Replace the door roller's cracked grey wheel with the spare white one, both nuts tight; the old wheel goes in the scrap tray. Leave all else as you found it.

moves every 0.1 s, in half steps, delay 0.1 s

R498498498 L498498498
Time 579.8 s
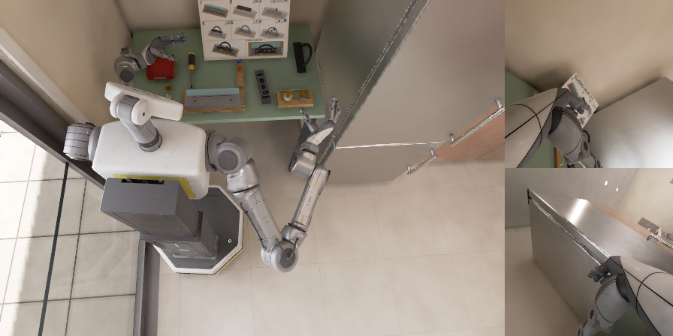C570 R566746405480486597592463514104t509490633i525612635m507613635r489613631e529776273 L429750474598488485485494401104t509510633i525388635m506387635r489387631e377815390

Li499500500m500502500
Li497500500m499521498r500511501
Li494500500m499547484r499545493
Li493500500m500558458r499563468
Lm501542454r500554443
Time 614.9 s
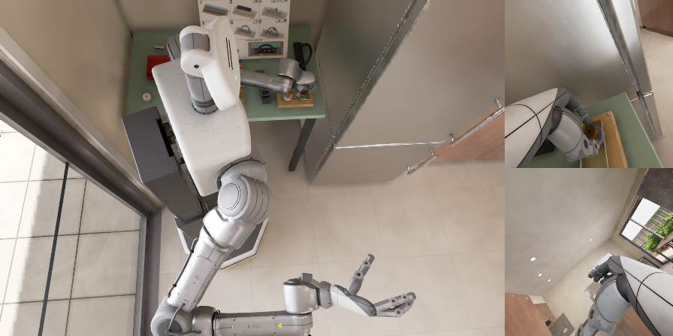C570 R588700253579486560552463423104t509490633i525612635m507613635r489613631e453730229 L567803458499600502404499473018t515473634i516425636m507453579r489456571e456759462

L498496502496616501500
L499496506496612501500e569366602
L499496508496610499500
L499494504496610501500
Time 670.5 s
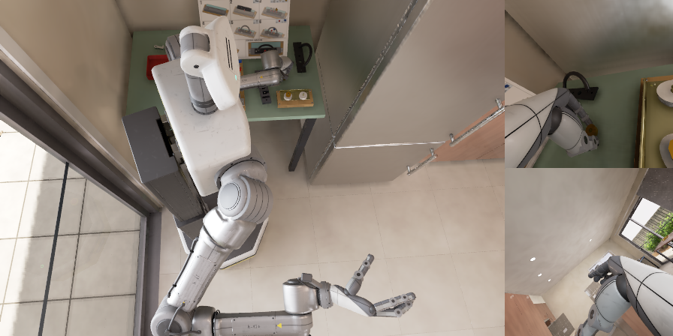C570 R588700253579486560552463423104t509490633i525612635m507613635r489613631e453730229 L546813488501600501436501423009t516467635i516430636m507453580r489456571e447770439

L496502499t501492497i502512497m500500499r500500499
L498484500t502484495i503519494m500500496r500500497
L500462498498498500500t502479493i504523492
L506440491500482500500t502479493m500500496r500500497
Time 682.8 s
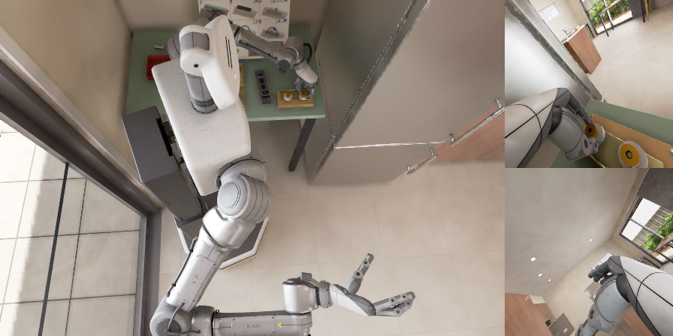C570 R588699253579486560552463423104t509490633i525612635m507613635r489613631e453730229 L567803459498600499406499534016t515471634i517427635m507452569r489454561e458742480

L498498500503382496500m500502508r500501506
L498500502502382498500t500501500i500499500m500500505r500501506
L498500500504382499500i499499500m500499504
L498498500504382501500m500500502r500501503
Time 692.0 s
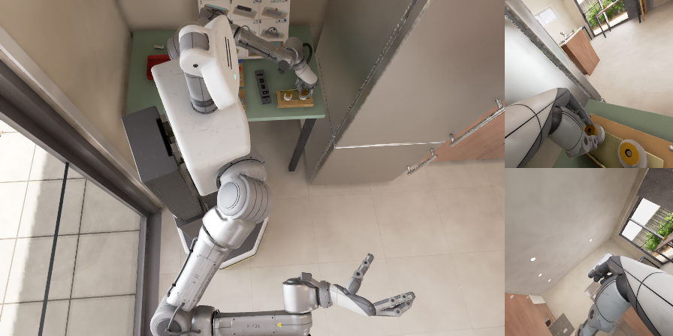C570 R588700253579486560552463423104t509490633i525612635m507613635r489613631e453730229 L567803458500600502422499563008t516466634i517432635m507452568r488453560e463733487

L500498502498612502500t502481494
L500498500496582501500t501481494i503519493
L500496500498538502500t501481494
L500496500500510502500t502481494
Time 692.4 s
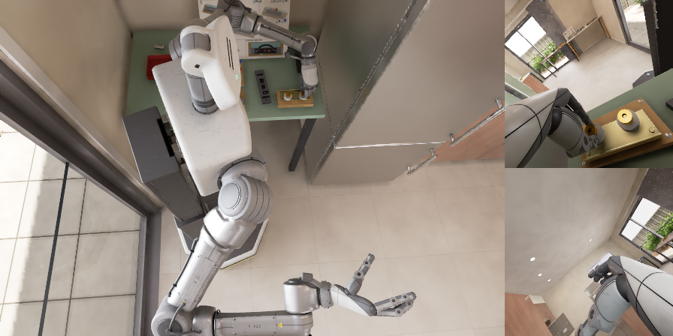C570 R589700253579487560552463423104t509490633i525612635m507613635r489613631e453730229 L566803459501600500477500597008t516466634i517432635m507452568r488453560e482724489

Lt501481494
Lt501481494
Lt501481494
Lt501481494
Lt501488496i502512496
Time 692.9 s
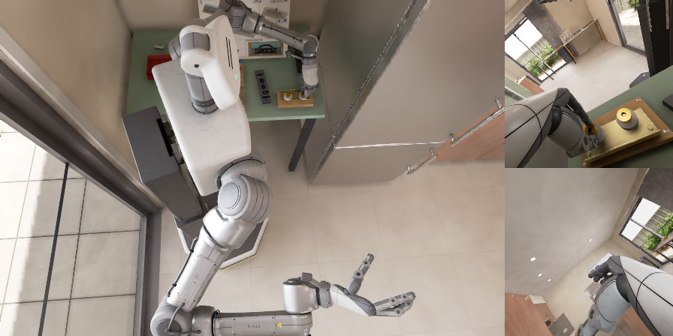C570 R588700253579487560552463423104t509490633i525612635m507613635r489613631e453730228 L567803459500600500478500598008t516466634i516432635m507452568r488453560e483724489

L500498500t500497499i500503499
Lt500501500i500499500
L500498500500498500500
L500498500500484500500t500501500
L498500502500444500500t500501500i500499500
L496500501502406500500t500503500i500497500
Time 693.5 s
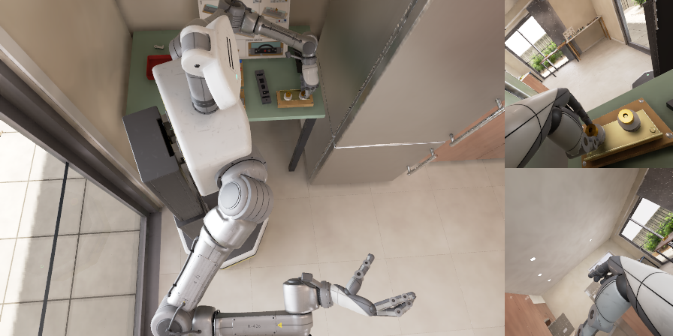C570 R588700253579487560552463423104t509490633i525612635m507613635r489613631e453730228 L567803459500600500461499592011t515468634i516430635m507452568r488453560e479724490

L494500499500392498500t499505500i500495500m500501505r500502504e398546490
L495498495499390496500i500496500m500502507r500501505e398586458
L497498495499386496500t500502500i500498500m500502508r500501506
L500498498501384496500m499500507r501501506
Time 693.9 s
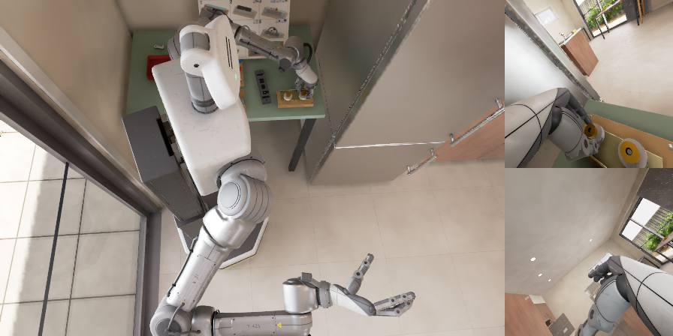C570 R588699253579486560552463423104t509490633i525612635m507613635r489613631e453729228 L567803459499600500412499547017t515473634i516425636m507454573r489454564e464732487

L500500500502382498500m499499504r501501505
L498500502502382498500m500500502r500502504
L498500500502382498500m500499502
L496500499504384501500
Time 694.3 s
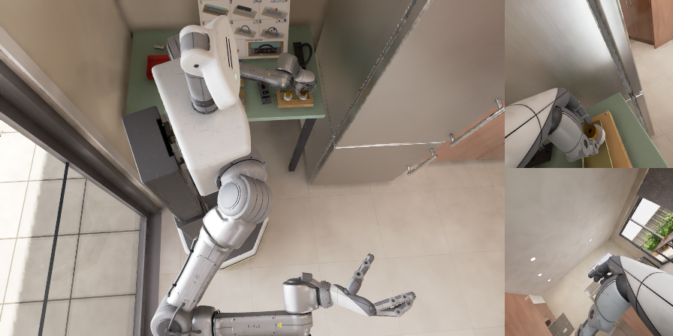C570 R588700253579487560552463423104t509490633i525612635m507613635r489613631e453730229 L567803459500600498406499466017t515473634i517425636m507454578r489456570e455757464

L496500499504382501500r500500501
L498500498504384501500m500500501e589542376
L498500498502384502500e601520402
L498500500502384502500
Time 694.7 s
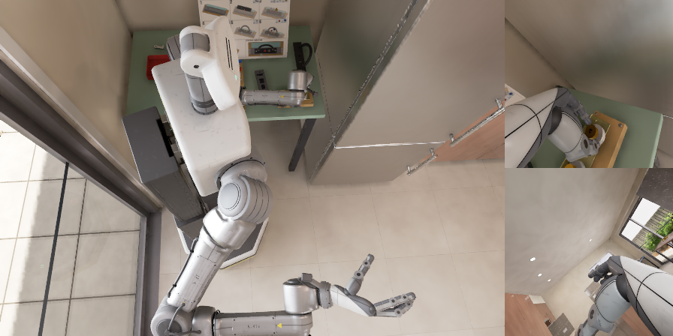C570 R588700253579487560552463423104t509490633i525612635m507613635r489613631e453730229 L567803459501600499462499407017t515473634i517425636m507453580r489457571e468771436

L498500500502382502500e616488417
L497500495501394504500
L497498495501434504500
hold
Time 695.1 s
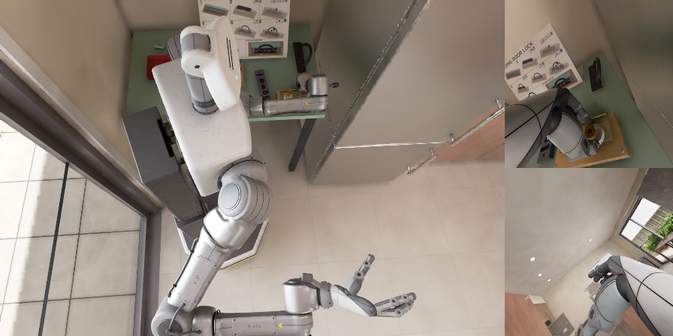C570 R588700253579487560552463423104t509490633i525612635m507613635r489613631e453730229 L567803458501600499538499407017t515473634i517425636m507453580r489456571e490770419

L496500501502496502500
L496500501
Lt500498500i500502500
Lt501496500i500505500
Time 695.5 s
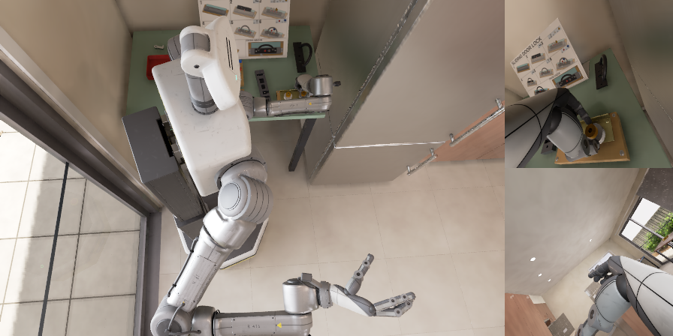C570 R588700253579486560552463423104t509490633i525612635m507613635r489613631e453730229 L567803459500600500542500409017t515473634i517425636m507453580r489456571e493769417

Lt501496500i500505500
Lt501496500i500505500
L496498501t500497500i500505500
Lt501497500i500501499
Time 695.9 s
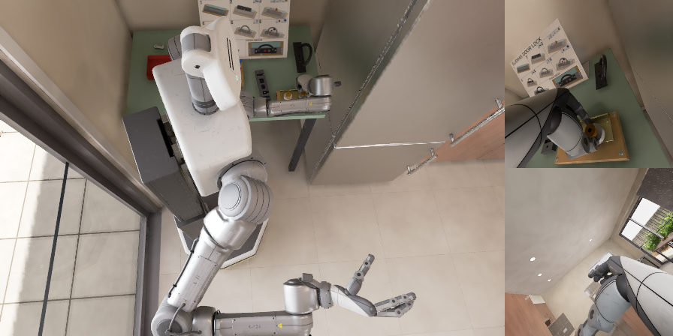C570 R588700253579487560552463423104t509490633i525612635m507613635r489613631e453730229 L567803458500600500542500409011t515468634i517429636m507453580r489456571e494769418

L496498501500502500500t500496499i500506498
L498500500t501488497i502513496m500500497r500500497
L498500500500512500500t502481494i503519494
L498498502500550500500t501481494i503519494m500500496r500500497
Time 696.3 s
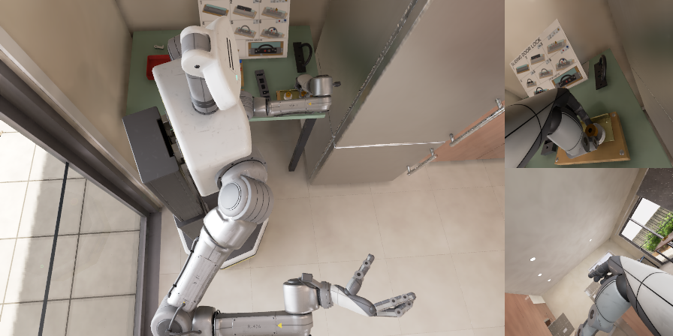C570 R588700253579487560552463423104t509490633i525612635m507613635r489613631e453730229 L567803458500600500538500408008t516467634i517431635m507453578r489456569e492769418

L498498502500590498500t501482494i503520493m500500497r500500497
L498498502498610498500t501482494m500500497r500500497
L498498502498616500500t501482494m500500497r500500497
L498498502500616500500t501482494m500500497r500499497e396486606
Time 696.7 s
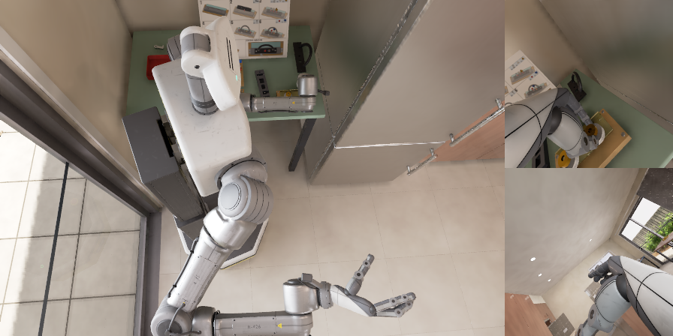C570 R588700253579486560552463423104t509490633i525612635m507613635r489613631e453730228 L567803458499600500478500403007t516466634i517432635m507453575r489456566e478772426

L498498502498616498500t501482494i503519494m500500497r500499497
L498498502498618498500t501482494m500500497r500499497
L498498502498616498500t501482494m500500497r500499497e437430637
L498498502496616499500t501482494m500500497
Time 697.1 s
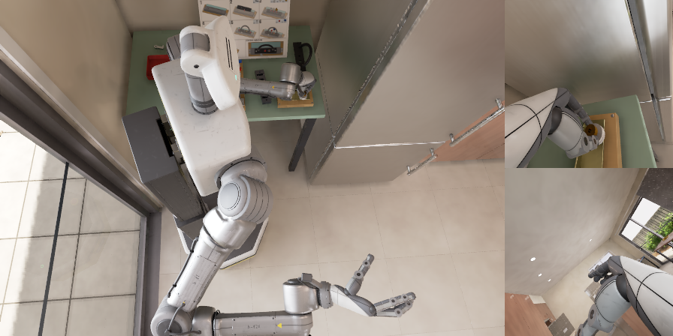C570 R588700253579486560552463423104t509490633i525612635m507613635r489613631e453730228 L567803458499600502412500452008t516466634i517432635m507453571r489455562e459766449

L498498500496616499500t501482494m500499497r500499499
L500498500496616499500t501482494r500499499
L498498502496616499500t501482494
L497500504496612501500t501481494e578378587
